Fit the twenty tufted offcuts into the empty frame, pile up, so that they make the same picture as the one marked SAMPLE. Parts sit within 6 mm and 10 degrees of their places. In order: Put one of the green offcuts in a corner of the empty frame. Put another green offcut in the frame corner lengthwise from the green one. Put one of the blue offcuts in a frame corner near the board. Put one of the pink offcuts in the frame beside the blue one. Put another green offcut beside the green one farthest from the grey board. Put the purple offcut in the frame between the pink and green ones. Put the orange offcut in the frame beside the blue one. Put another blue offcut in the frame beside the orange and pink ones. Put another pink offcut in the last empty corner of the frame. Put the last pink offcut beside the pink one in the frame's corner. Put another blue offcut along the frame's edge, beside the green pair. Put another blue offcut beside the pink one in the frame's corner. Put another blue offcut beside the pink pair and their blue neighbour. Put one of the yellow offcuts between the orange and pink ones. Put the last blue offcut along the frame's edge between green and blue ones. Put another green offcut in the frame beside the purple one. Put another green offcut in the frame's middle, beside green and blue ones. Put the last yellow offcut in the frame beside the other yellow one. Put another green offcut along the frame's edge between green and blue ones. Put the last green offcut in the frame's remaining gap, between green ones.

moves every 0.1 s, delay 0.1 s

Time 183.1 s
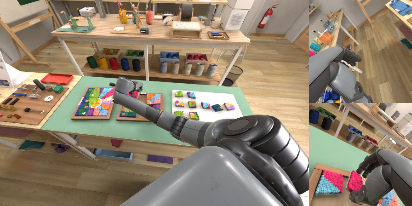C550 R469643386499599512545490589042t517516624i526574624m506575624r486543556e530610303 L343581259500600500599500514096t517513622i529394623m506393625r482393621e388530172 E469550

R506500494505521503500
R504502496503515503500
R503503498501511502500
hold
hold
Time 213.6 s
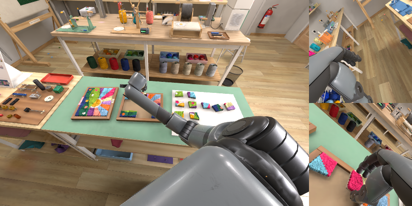C550 R475642385501600499506501600042t517517624i526576625m506576625r487542557e538613301 L343581259500600500599500514096t517513622i529394623m506393625r482393621e388530172 E469550

R486504504
hold
hold
hold
R500500500
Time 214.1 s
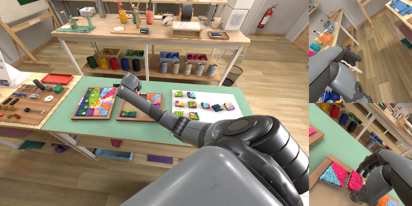C550 R468644387501600499507501600042t517517624i526576625m506576625r487542557e532610303 L343581259500600500599500514096t517513622i529394623m506393625r482393621e388530172 E469550

hold
R500502500501501501500
R500505500501503501500
R500510500
R500512501
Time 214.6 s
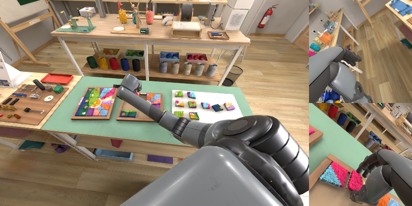C550 R468646387500600500509500600042t517517624i526576625m506576625r487542557e532611302 L343581259500600500599500514096t517513622i529394623m506393625r482393621e388530172 E469550

R499509501
R497504502
R496501503
R497500502
R498500501
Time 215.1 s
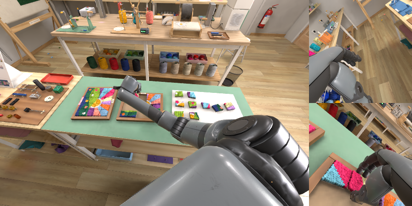C550 R466649388500600500509500600042t516517624i526576625m506576625r487542557e530610303 L343581259500600500599500514096t517513622i529394623m506393625r482393621e388530172 E469550

R499501500t503511498m500496499r500501499
hold
hold
hold
Rt502506500i500497500m500498500
Rt500500501i500499500m500499500
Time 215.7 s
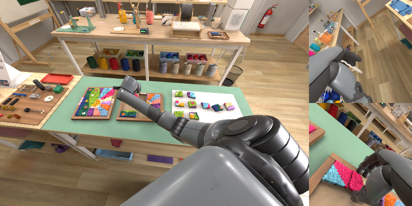C550 R466649388500600500509500600042t516517623i526576625m506577625r486543556e530610303 L343581259500600500599500514096t517513622i529394623m506393625r482393621e388530172 E469550

Rt500499500i500501500m500501500
Rt500499500i500502500m500502500
Rt500498500i500503500m500503500
Rt500497500i500503500m500503500
Rt501492500i501509500m500508500r500498504
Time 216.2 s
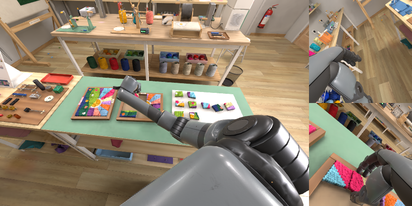C550 R466649388500600500509500600047t515515624i526578625m506579625r486543556e530610303 L343581259500600500599500514096t517513622i529394623m506393625r482393621e388530172 E469550

Rt501492500r500497506
Rr500498508
hold
Rr500500504
Rr500500503
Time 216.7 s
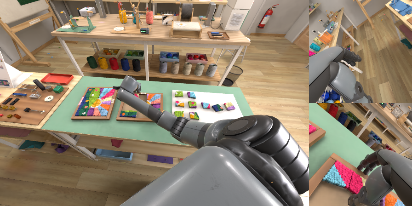C550 R466649388500600500509500600063t516507624i527587625m506586625r487540564e530610303 L343581259500600500599500514096t517513622i529394623m506393625r482393621e388530172 E469550

hold
R500499500
R500496500
R500491500e502498504
R504488498500499500500
R511487494500496500500
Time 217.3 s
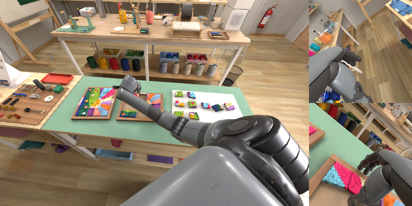C550 R466647388500600500510500600064t516506624i527587625m506587625r487540567e531610303 L343581259500600500599500514096t517513622i529394623m506393625r482393621e388530172 E469550

R521487488500492500500
R531487482500488500500
R540489476499484500500
R548493471499481500500
R553497469500479500500e562505470
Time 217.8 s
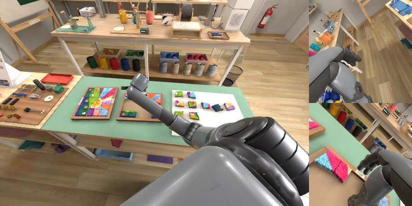C550 R480641380500600500491500600064t516506624i527587625m506587625r487540567e546615297 L343581259500600500599500514096t517513622i529394623m506393625r482393621e388530172 E469550

R554499468500478500500
R554500467499478500500
R555500467499478499500
R555500469500478499500
R554501470500478500500
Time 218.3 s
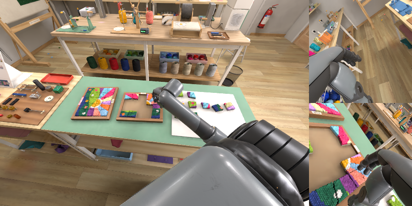C550 R509640363500600500452500588064t516506624i527587625m506587625r487540567e580613278 L343581259500600500599500514096t517513622i529394623m506393625r482393621e388530172 E469550

R555501472499479500500
R556501474499479500500
R556500472499479500500e533463465
R555500467499479500500e525465462
R554502464499478500500e518468463
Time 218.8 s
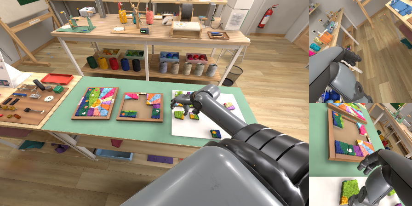C550 R540640347500600500421500561064t516506624i527587625m506587625r487540567e604595257 L343581259500600500599500514096t517513622i529394623m506393625r482393621e388530172 E469550

R554504464499478500500
R555506466499479500500
R556507468499479500500e500489476
R552507471499480500500e495500481
R545506474499483500500e492507487
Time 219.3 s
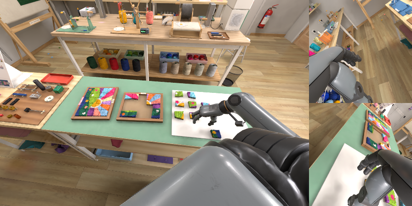C550 R569641327500600500403500524064t516506624i527587625m506587625r487540567e609582239 L343581259500600500599500514096t517513622i529394623m506393625r482393621e388530172 E469550

R536506479499487500500e492509492
R525507486499491500500e496505497
R515506492499495499500e499501500
R507503497499498499500
hold
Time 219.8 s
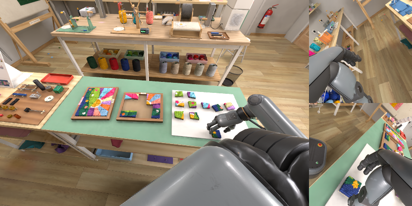C550 R586644317500600500400500502064t516506624i527587625m506587625r487540567e607585235 L343581259500600500599500514096t517513622i529394623m506393625r482393621e388530172 E469550

hold
hold
R500507501t500503500i500497500m500497500
R501514501500499499500i500500499m500498500r500500499
R501514501t500501500r500500501
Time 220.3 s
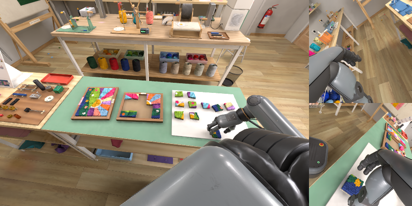C550 R587647318500600499400500501062t516507624i527585625m506585625r487540567e607585235 L343581259500600500599500514096t517513622i529394623m506393625r482393621e388530172 E469550

R500511500500500500500t500501500i500501500m500498500r500500501
R500506499t501506500i500497500m500496499r500500499
R500502500t500501500i500498500m500499499r500500499
Rt500504500i500496500m500498500
Rt500498500i500499500m500502500r500500501
Rt500501500i500497500m500498500
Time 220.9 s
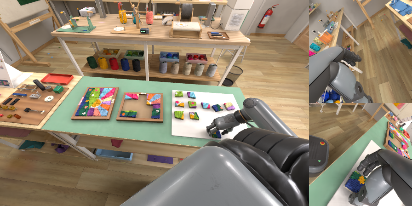C550 R587651318500600499400500501055t517511624i527583625m506582624r487540566e606586236 L343581259500600500599500514096t517513622i529394623m506393625r482393621e388530172 E469550

Rt500507500i499492500m500492500
Rt500511500i499488500m500488500
Rt500511500i499489500m500489500
Rt500498500i500499500m500501500
Rt501504499m500499499r500500499
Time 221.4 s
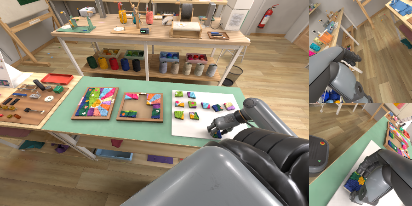C550 R587651318500600499400500501042t516515624i526574625m506574625r487540567e606586236 L343581259500600500599500514096t517513622i529394623m506393625r482393621e388530172 E469550

Rt501509498i500499499m500498498r500500497
Rt501512498i500496499m500495499
R500499500i500495499r500500497
R500493500i500494499m500494499r500500497
R499487500r500500497
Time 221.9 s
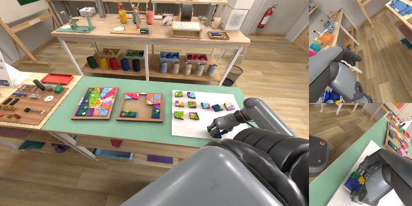C550 R587650318500600499400500501042t517517623i526575624m506576625r487540564e606586236 L343581259500600500599500514096t517513622i529394623m506393625r482393621e388530172 E469550

R493485501500503500500t500510499r500500497
R485486504500506500500
R474487507500510500500r500500497
R465488511500515501500
R458493518500519501500
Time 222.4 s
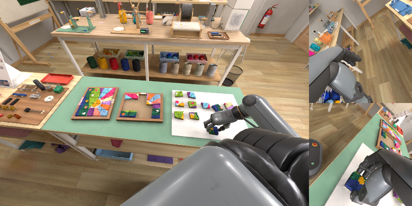C550 R578643320501600499401501513042t516517624i526575624m506575625r487540559e606586234 L343581259500600500599500514096t517513622i529394623m506393625r482393621e388530172 E469550

R455498526500521500500r500501498
R457500536500522500500
R458500544500522500500
R453500547501522500500r500502499
R445500545501523500500e479533540
